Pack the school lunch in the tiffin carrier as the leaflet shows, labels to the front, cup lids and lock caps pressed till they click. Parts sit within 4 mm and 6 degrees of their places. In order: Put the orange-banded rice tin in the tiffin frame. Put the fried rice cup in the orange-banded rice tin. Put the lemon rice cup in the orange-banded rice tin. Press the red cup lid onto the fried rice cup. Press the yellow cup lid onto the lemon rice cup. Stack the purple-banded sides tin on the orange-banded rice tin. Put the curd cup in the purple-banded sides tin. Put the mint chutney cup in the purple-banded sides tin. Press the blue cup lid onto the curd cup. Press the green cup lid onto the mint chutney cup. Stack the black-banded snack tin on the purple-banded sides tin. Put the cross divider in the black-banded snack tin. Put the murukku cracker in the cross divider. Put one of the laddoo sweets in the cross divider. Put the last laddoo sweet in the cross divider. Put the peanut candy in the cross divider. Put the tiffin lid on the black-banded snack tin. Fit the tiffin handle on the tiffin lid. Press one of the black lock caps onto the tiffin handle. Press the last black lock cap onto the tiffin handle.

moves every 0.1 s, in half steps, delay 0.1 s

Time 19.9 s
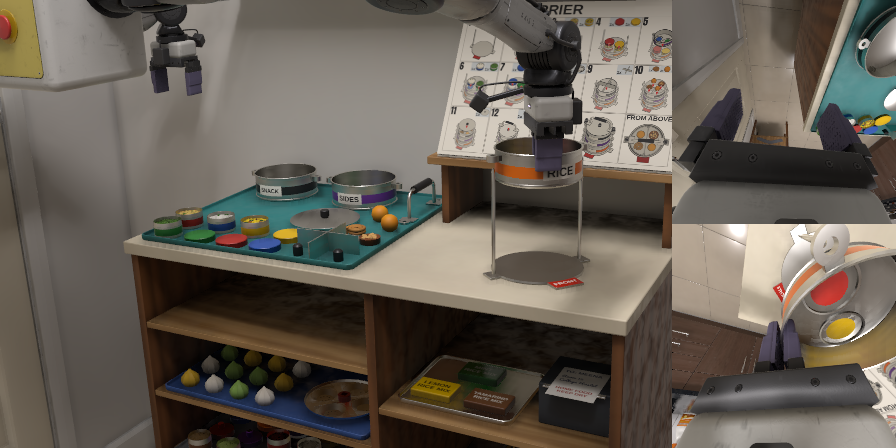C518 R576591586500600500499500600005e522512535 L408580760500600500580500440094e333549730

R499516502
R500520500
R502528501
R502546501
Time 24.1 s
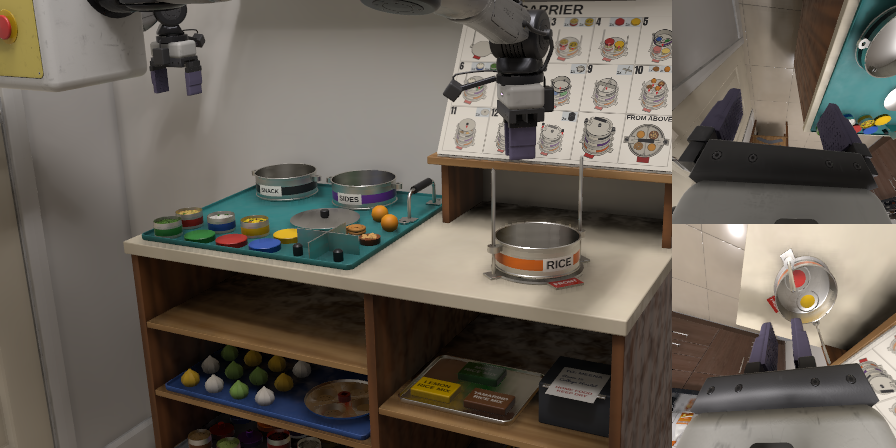C518 R562584595501600500498500600021e520512530 L408580760500600500580500440094e333549730

R408476560500500500515
R408484560
R408490562501498503505e516494527
R407496564e521492539
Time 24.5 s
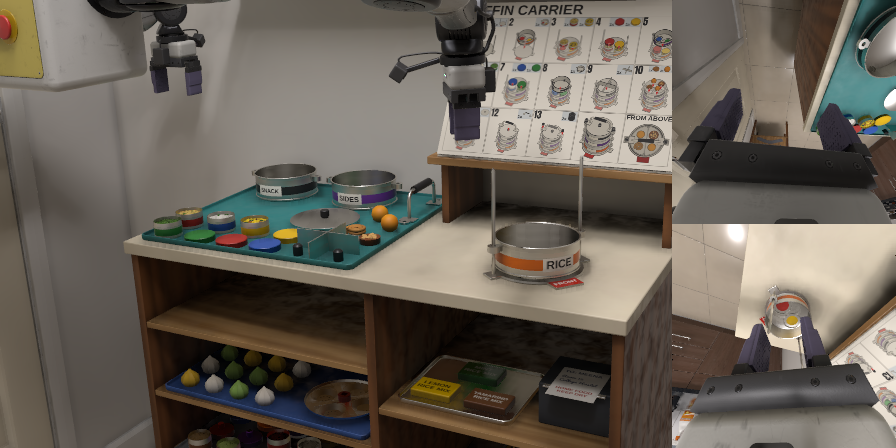C518 R542579608501600500498500600044e521511533 L408580760500600500580500440094e333549730

R408502562e524494548
R408510560e528496556
R408512560500498500505
R408514562
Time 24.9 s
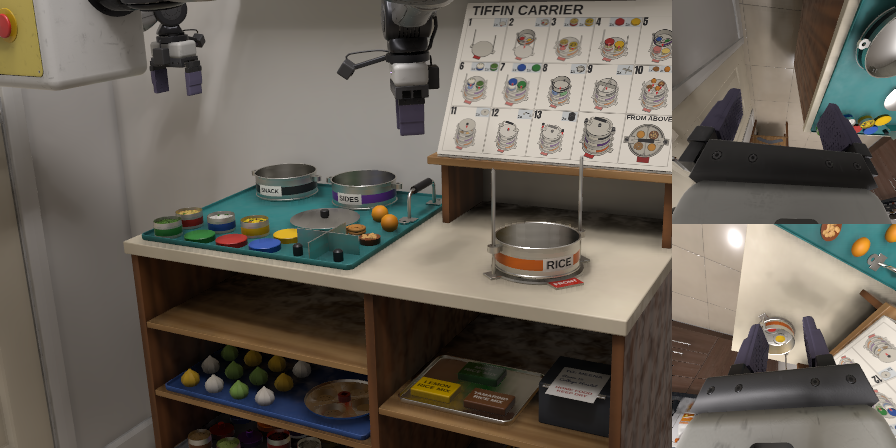C518 R522580621501600500497500600049e527510545 L408580760500600500580500440094e333549730

R410520561
R410524561501498503500
R411526559501498503504e516508604
R413530559
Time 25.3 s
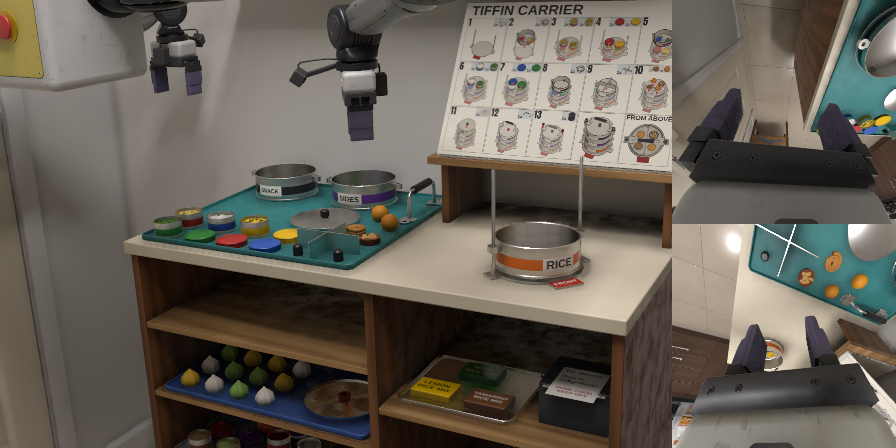C518 R502585635500600500495500600053e531512566 L408580760500600500580500440094e333549730

R413530557500498500500
R411530559
R413530559500498500504
R413530559
